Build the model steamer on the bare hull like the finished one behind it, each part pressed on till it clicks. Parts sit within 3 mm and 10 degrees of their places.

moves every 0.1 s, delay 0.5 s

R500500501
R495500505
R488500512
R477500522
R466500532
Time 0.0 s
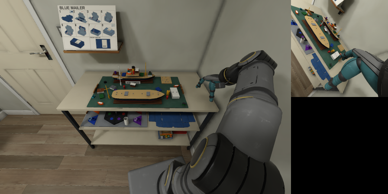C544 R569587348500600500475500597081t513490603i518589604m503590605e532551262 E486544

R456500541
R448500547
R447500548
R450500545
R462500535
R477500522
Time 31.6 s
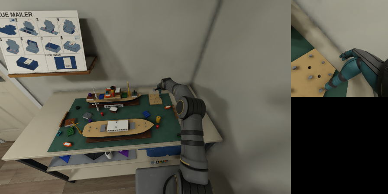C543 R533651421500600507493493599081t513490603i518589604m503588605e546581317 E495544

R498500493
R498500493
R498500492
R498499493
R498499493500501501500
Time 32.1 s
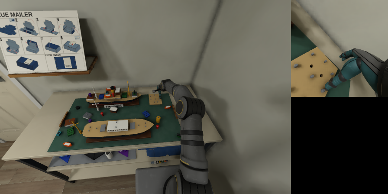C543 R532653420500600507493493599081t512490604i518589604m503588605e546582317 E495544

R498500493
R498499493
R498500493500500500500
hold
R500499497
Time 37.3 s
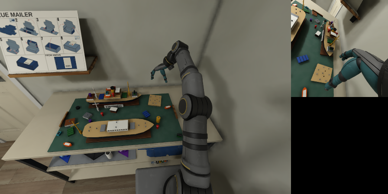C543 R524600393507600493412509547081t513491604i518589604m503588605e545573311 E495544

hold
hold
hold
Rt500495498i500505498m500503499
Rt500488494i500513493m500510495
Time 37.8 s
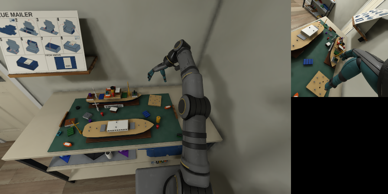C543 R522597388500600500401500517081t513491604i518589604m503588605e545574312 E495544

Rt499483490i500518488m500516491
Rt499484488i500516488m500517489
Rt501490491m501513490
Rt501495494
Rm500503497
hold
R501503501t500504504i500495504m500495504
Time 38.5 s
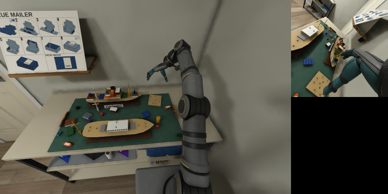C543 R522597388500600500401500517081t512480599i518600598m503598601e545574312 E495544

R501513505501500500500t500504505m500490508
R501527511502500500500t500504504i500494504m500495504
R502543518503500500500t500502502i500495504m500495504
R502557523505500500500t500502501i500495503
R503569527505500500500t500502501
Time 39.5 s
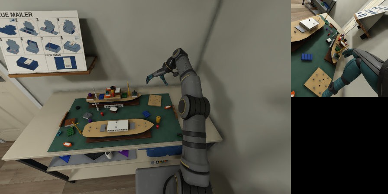C543 R522611394500600503401499517081t513474594i518601597m503602598e546576313 E495544

R501550506t500499500
R501534502
R500519501i500501500m500501500
hold
hold
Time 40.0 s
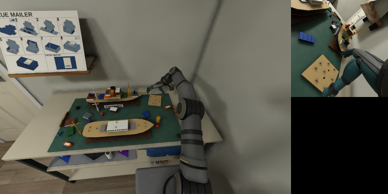C543 R523640403500600509401498517081t513479597i518599598m503600599e548586319 E495544

hold
hold
hold
hold
hold
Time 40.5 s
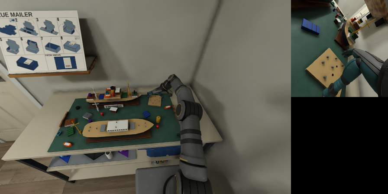C543 R523652404500600510401498517081t513478597i518600598m503601599e548591321 E495544

hold
R500500500
R500502499501500500500
R500505499
R500509499
R500512500
R500514500
R500510500
R500506500
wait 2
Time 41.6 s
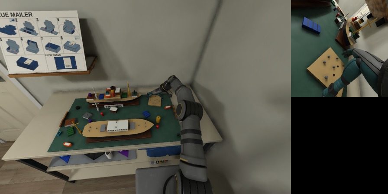C543 R523654404500599511401498517081t513478597i518600598m503601599e548591321 E495544

hold
Rt500502501i500496502m500497502
Rt500505503i500494504m500495504
Rm500495503
Ri500495503m500494503
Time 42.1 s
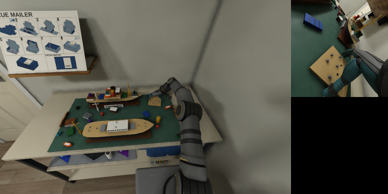C543 R523657404500599511401498517081t513478597i518600598m503601599e549592322 E495544

Rt500502501i500493504m500494503
Rt500502501i500495502m500495503
Ri500499500m500495501
Rt500501500i500498501m500499500
Rt500505501i500495502m500498500
Rt500507502i500493502m500497500
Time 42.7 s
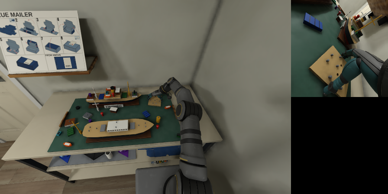C543 R523657404500599511401498517081t513483600i518594602m503594603e549592322 E495544

Ri500493502
Rt499506502i500493503m500496501
hold
Ri500491503
hold
hold
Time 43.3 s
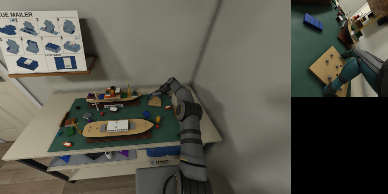C543 R523657404500599511401498517081t513485600i518592603m503592604e549592322 E495544

R494496492500494500500
R486491482500487500500
R473484468500476500500
R464478457500467500500
R455473448500460500500
R451470442499455500500
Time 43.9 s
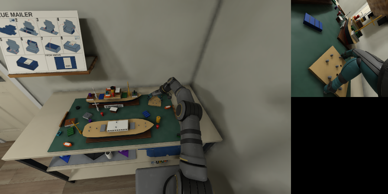C543 R523657404500599511401498517081t513485601i518592603m503592604e549592322 E495544

R448468439499453500500
R447468437499451500500
R447468437499451500500
R447468436499451500500
R446468436499451500500
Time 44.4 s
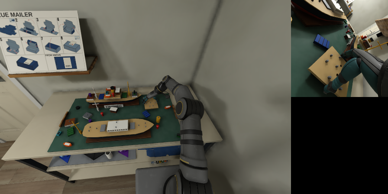C543 R511650391496599511402498481081t513485601i518592603m504592604e546585319 E495544

R446468436499450500500
R446469437499450500500
R447472438499451500500
R451483443499456500500
R458496451500462500500
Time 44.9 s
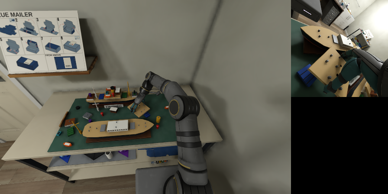C543 R490638367491599506433498426081t513485601i518592603m504592604e538577315 E495544

R471509466500474501500
R484516480500485501500
R494515491
R499509497499498500500
hold
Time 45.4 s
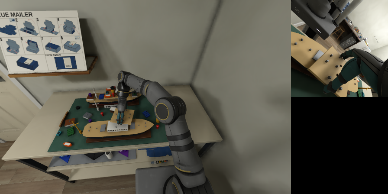C543 R469628343490599499490498400081t513485601i518592603m504592604e525574311 E495544

hold
hold
hold
hold
hold
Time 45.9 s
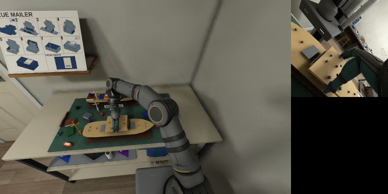C543 R464633336490599497508498400081t513485601i518592603m504592604e519576310 E495544

hold
Rt500504501i499492503m500495501
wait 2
R502500500501500498500
R502500500501500497500
R502501500501500497500
R502502500
R501504500
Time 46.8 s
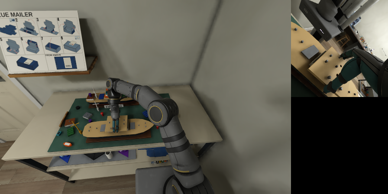C543 R463633336490599497508497400081t513485601i517592603m503591605e519576310 E495544

R501505500
R501506500
R501506500t498505501
R501506500
hold
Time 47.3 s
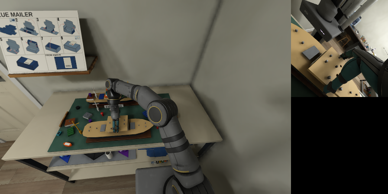C543 R464634336493600498508498400081t514484601i517591603m503591605e518576310 E495544

hold
hold
Rt499502501i500496502m500498501
Rt501500500i501500500m501500500
Rt500499499i500501499m500501499
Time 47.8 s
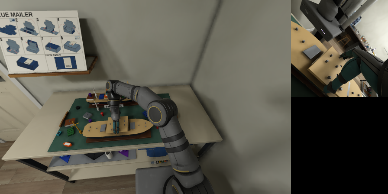C543 R464636336493600497508498400081t513485601i517592603m503591605e518577310 E495544

Rt500499499i500502499m500502499
Rt499498499i500503499m500503499
Rt499498499i500503498m500503498
Rt499496498i500508494m500505496
Rt500499499i500505496
Ri500503498m500503498
hold
R501495500i500499501
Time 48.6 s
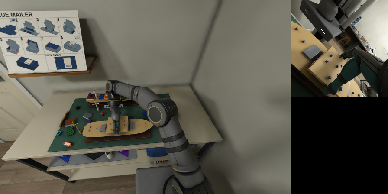C543 R464636336493600497508498400081t513482599i517593602m504593604e518577310 E495544

R501487500
R501481500
R501480500
R499485489501500498500e498489490
R497491470502500496500
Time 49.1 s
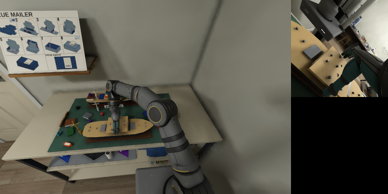C543 R464636336493600498508498400081t513480598i517599598m503598600e518577310 E495544

R496496457502500494500
R497498456502500494500
R498503466
R499510481501500498500
R500515492
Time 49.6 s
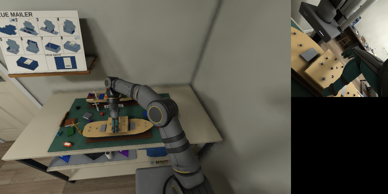C543 R464630335493600498508499400081t513480598i517598599m503598600e518575309 E495544

R501516498
R501516500
R501516500
R501517500
R501520500t502500501
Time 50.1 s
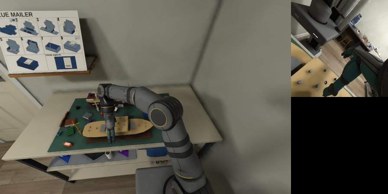C543 R462631322500600500508500400081t513480598i517598599m503598600e519568302 E495544

R501521501t502501501
Rt501502501
Rt500504502
Rt500505502
Rt500506502
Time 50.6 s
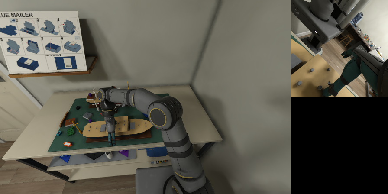C544 R455638321499600503511503401081t512479597i517598599m503598600e512570304 E495544

hold
Rt500507502
hold
Rt501507503
R501510502493500498500t499507503
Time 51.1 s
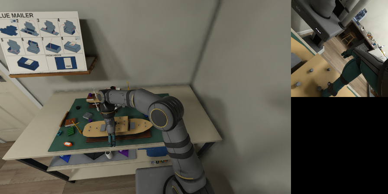C544 R455640322498600508511508401081t513477597i517598599m503598600e511569303 E495544

R501502501498500499500t500507503
R501493500500500500500t501507503
R501484499
R501479499t502505502
Rt503500501
Rt500496499
R501497500t498496499
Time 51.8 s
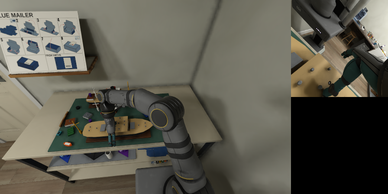C544 R455639322498600509510509401081t512480597i517598599m503598600e512568302 E495544

hold
R501499500
hold
R505498503500503500500t500505503i500493504m500495503
R512495509500509500500t500511505i500488506m500489505
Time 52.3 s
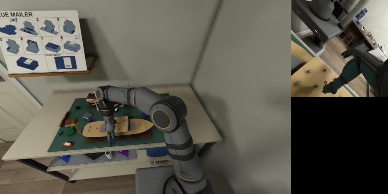C543 R459632324498600509510509401081t515483599i517598599m503598600e517564303 E495544

R523490518500518500500t500511505i500486505m500488504
R535484527499528500500t500509504i500487503m500489503
R545480536499536500500t500509502i500491501m500491501
R553476541498543500500t500508500i500490500m500488500
R557475545499546501500t500508500i500489500m500488500
R559474546499548501500t500510500i500489500m500488500
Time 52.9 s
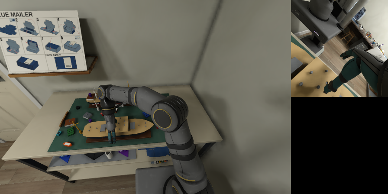C543 R464631323499600509504509400081t513488602i517590604m504591604e521564299 E495544

R559476546499548501500t500512500i500495500m500489500
R559480546498549501500t500511500i500495500m500495500
R559487546498549501500t500499500i500499500m500499500
R560495547499549501500t501510499i500489499m500495499
R560505547499548501500t500501500i501498500m500498500
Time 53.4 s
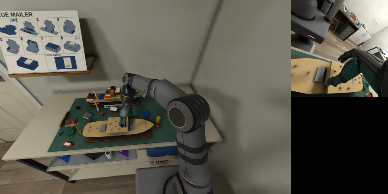C543 R482623336502600507455507411059t513501605i517572605m504573605e531559295 E495544

R560514547500548501500i500499500
R560522547500548501500t500499500i500503500
R560527546500549501500t500501500
R559530546500549501500
R558532545500549501500
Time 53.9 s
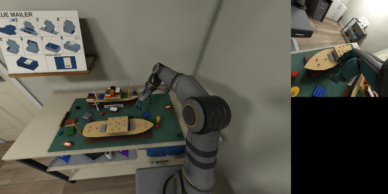C543 R504617354504600503410505457037t513514605i517562605m504564605e540556292 E495544

R553533541501549501500
R547534536501549501500
R537536529501549501500
R527538521501548501500
R517538513502546500500
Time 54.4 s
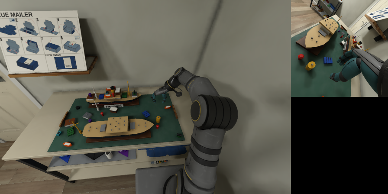C543 R527626371503600499402503520038t513514605i517564605m504564605e546558294 E495544

R509536507502542500500
R503530502502535500500
R500523501501527500500
R500515500501518500500
hold
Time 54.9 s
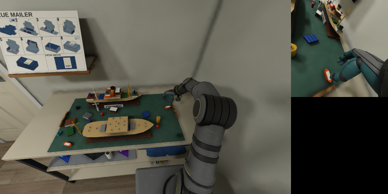C543 R543640384500600498434501575038t513514605i517564605m504564605e549560297 E495544

hold
R500501500
hold
hold
hold
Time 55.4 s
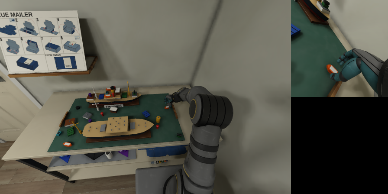C543 R545650385499600500470500595038t513514605i517564605m504564605e546559297 E495544

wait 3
R501504500499501500500t500505500i500495500m500495500
R502509501
R502514501t500505500i500495500m500495500
R501515501t500505500i500496500m500495500
Rt500505500i500496500m500495500
R500506500t500505500i500496500m500495500
Rt500505500i500496500m500495500
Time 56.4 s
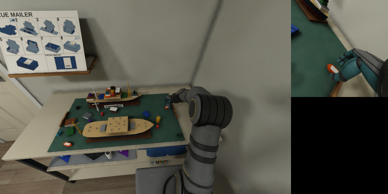C543 R545651385500600500472500596036t513515605i517563605m504563605e546559297 E495544

Rt500505500i500496500m500495500
Rt500505500i500495500m500495500
Rt500502500i500499500m500499500
Rt500506498i500498499m500499499
Rt500511496i500496498m500497498
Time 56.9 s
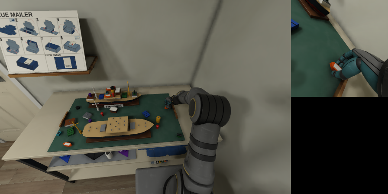C543 R545655385500600499472501596020t513523605i517556605m504555605e547561299 E495544

Rt501513496i500494498m500496498
Rt500511497i500493498
Rm500495498
hold
hold
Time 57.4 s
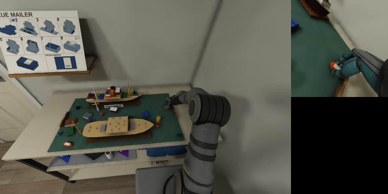C543 R545655385500600499472500596015t513525605i517553605m504552606e547561299 E495544

R497490497
R491480493500501500500
R476470484
R462466474500502500500
R447465465500502500500
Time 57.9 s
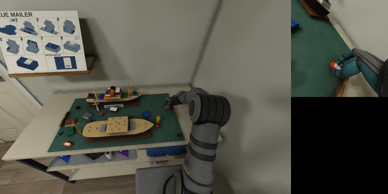C543 R545655385500600499472500596013t513526605i518553605m503552605e547561299 E495544

R438465458500503500500
R433467455500503500500
R431468453500503500500
R431471453500503500500
R430473453500504501500
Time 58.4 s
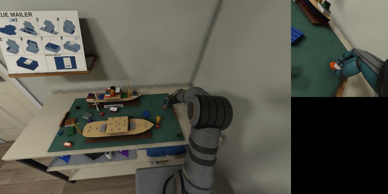C543 R539648381500600500473500596013t513526605i518553605m503552605e543557293 E495544

R429477453
R428481452500504501500
R427486452500504500500
R427490451500504500500
R426493451500504500500
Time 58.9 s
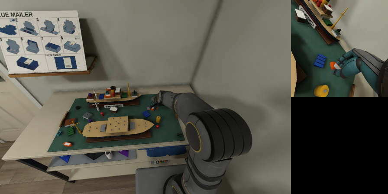C543 R514636365500600500477500597013t513526605i518553605m503552605e536550273 E495544

R427496451500504501500
R432498455t501511496
R441500460500503501500
R456504470
R470507479
